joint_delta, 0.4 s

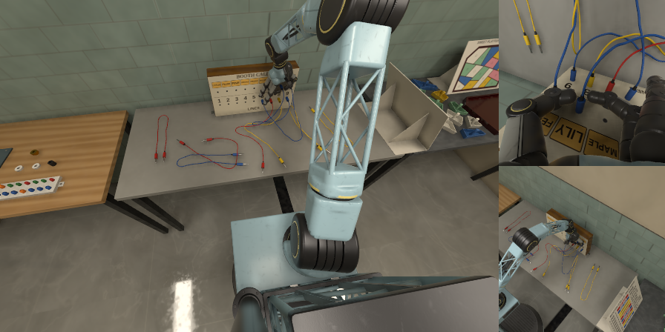R joints 13 38 15 88 -34 47 -80, 850 -114 160, 20 -27 -94, -14 94 -30, 17, tips 0 -21 157, 30 115 165, 0 19 159, -30 119 162. Torso joints 494. Base. Camera 8 193 781, 52 -8 -85, -14 -99 0

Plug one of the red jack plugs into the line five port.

R492483499511510513521514t500491501i500509492m500505501r500506495 B500500500
